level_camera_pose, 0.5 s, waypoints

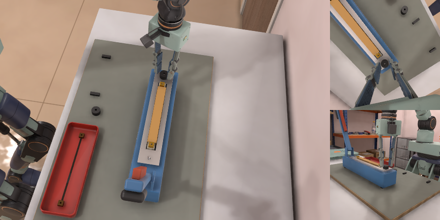R 60 855 745, -1 100 -1, -86 0 51, 31. Base. Camera 988, 6 82 57, 100 -7 0
R515714436499600499414500551031 B500500500

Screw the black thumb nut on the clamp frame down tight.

R515715436500600499416500446031 B499500500
